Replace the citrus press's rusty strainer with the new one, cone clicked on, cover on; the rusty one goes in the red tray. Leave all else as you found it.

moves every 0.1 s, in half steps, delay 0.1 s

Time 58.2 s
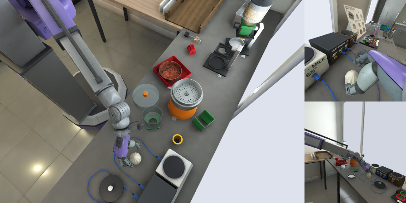C564 R476697277541589481456501410064t515508622i524588623m506587623r491531578l482532570e451645332

R500528503
R499524502
R500522503
R500514503
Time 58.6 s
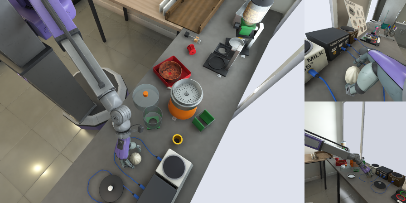C564 R476704277541589481456500410064t515508622i524588623m506587623r491531578l482532570e451651332

R500504503
hold
hold
R499498502t500504500i500497500m500497500
R499500502t500505500i500495500m500495500
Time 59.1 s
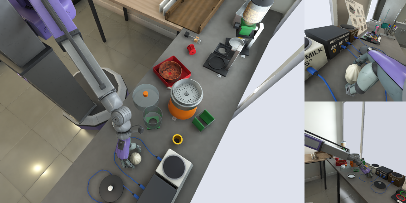C564 R476706277541589481456501410064t515508622i524588623m506587623r491531578l482532570e451653332

Rm500495500
Ri500496500m500495500
Ri500495500m500495500
Rt500501500m500495500
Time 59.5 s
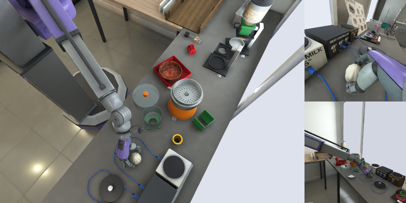C564 R476706277541589481456501410055t515513622i524582623m506582623r491531578l482532570e451653332

Rt500502500i500496500m500494500
Rt500503500i500495500m500494500
Rt500504500i500495500m500497500
Rt500499500i500494500m500500499
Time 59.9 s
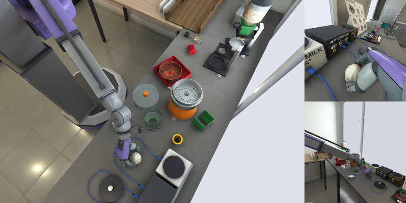C564 R476706277541589481456501410048t515514622i524577623m506577623r491531578l482532570e451653332

Rt501507499i499497500m500495499
Rt502522495i499490498m500488496r500499496l501500498
Rt503536489i498484497m500482494l502499496
Rt504539487i498481496m500480493r500499496
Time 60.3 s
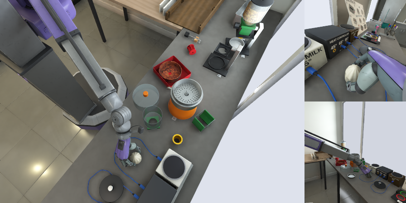C564 R476706277541589481456501410045t515515622i524574623m506575623r491531577l482532569e451653332

Rt503539486i498481496m499479493r500499496l502499496
R505486507r500499496l501499496
R510468513r500499496
R518446522t503535489i498483497m500480494r500499496l501500496
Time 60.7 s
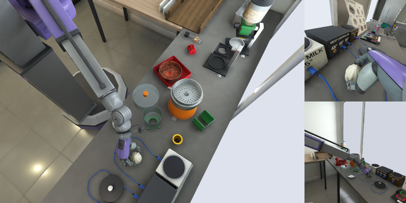C564 R477705278541589481456500410043t515516622i524574623m506575623r491530573l483531563e451652332

R525426530500498500500t502527493i498487498m500484496r500499496l501500496
R530410536t502527492m500484495r500499496
R530400539500496500500r500499496l500500497
R535398543t502529491i498485497m500483494r500500496
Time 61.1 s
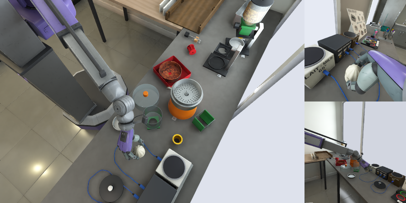C564 R482690284541589481457500410044t515516622i524574623m506575623r492528569l484530559e454640337

R540398547500496500500t502533490i498483497m500481494r500500496
R545406553498496499500t503536488i498481496m500479493
R551414561498494499500t503538486i498480496m499478492r500500497
R559424567
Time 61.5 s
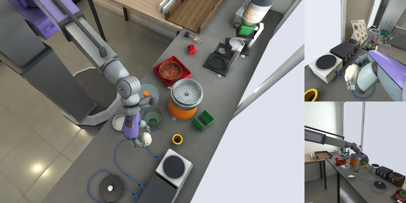C564 R490670293542589482460500409043t515516622i524574623m507575623r492528566l483531557e460623346

R564438573500496500500
R568450579500496500500
R571462584500494500500
R573472585500494500500
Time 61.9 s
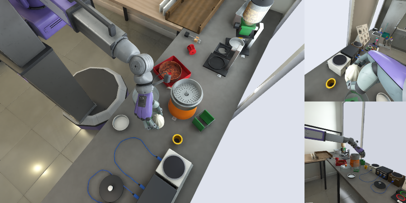C564 R504658308542589483462500407043t515516622i524574623m506575623r492528565l483531557e469612358

R574478587t502534488i498483496m500480493r500501498
R574482587500496500500t502536488i498482497m500479493
R576486588500494500500t503538486i498481496m500478492
R576494588t502534489i498483497m500480493r500500498
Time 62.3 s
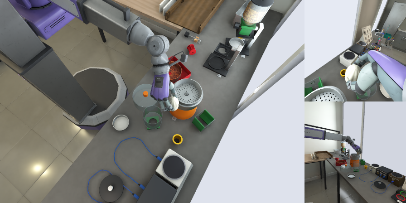C564 R519654326542589484465499406043t515516622i524574623m506575623r492529565l483531557e481608372

R573504585501496498500t502531491i498485497m499482494l501500500
R566514578t503534488i498483496m499480493
R552528564t502531491i498485497m499482494
R533534542500498500500t502527492i498487498m500484495
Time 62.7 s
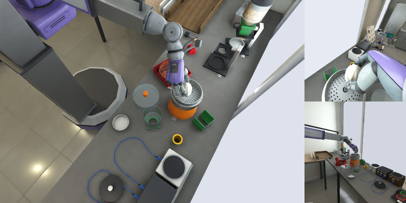C564 R533656342543589485467500406043t515516622i524574623m506575623r492529564l483531556e494609386

R515536520
R503526505
R499512502
R497500500
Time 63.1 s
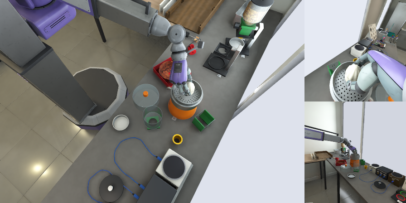C564 R537663346543589485468500405044t515516622i524574623m506575623r492529564l483531556e498615390

hold
hold
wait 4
R497498500
Rt500527493i499486498
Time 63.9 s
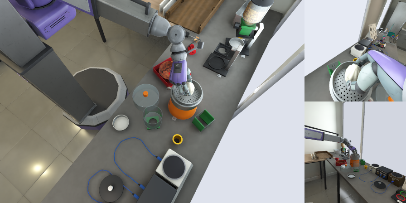C564 R537663346543589485468500405044t515516622i524574623m506575623r492529564l483531556e498615390

hold
hold
R499500502
R499504502
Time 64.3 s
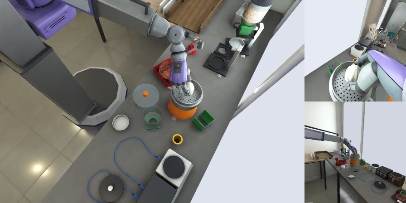C564 R536663346543589485468500405044t513515622i524573623m506575623r492529564l483531556e498615390

R499508502t503528493
R499510502
R499512502
R499512502
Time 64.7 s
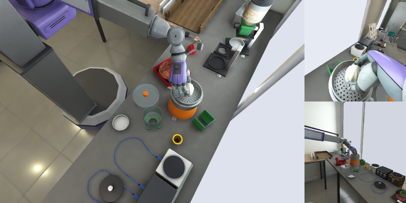C564 R536665346543589485468500405044t513515622i524573623m506575623r492529564l483531556e498617390

R499510502
R499510502t504528492
R499510502
R499510502
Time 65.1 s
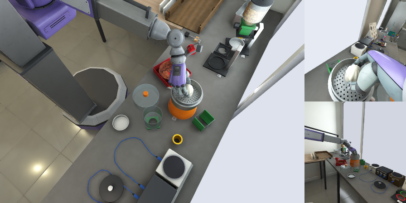C564 R536668346543589485468500405044t514515622i524574623m506575623r492529564l483531556e498619390

R499508502
R499510502
R499510502
R499510502
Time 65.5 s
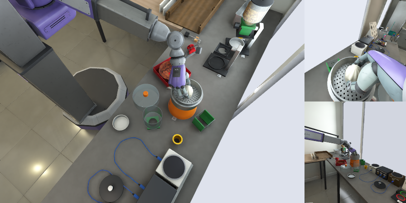C564 R536670346543589485468500405044t515515622i524574623m506575623r492529564l483531556e498621390

R499512502t502529491i498486497m499483494
R499516502t502533490i498484497m499481494
R500520503t502536488i497481496m499479493
R500522503t502538487m499478492
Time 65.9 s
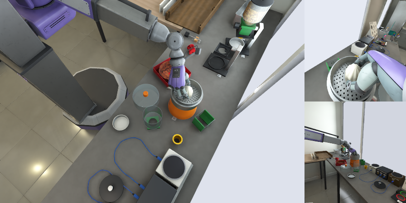C564 R536671346543589485468500405043t517516622i525574623m506575623r492529564l483531556e498622390

R502526501502500501500i497480496m499479493
R502530501
R502532501
hold
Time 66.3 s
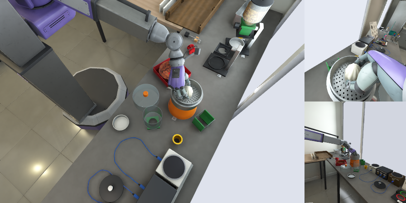C564 R536671346544589485468499405043t519516622i525574623m506574622r492529564l483531556e498623390

R503502500500500500500
R504502501502500501500
hold
Rt502538486
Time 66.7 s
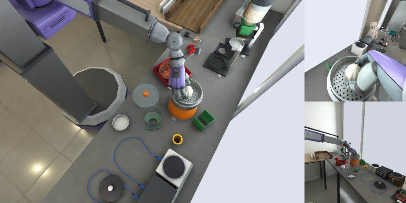C564 R536671346543589485469500405043t518516622i524574623m505574623r492529564l483531556e497623390

R502506501
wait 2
R500500503
R500494503
R502494501
hold
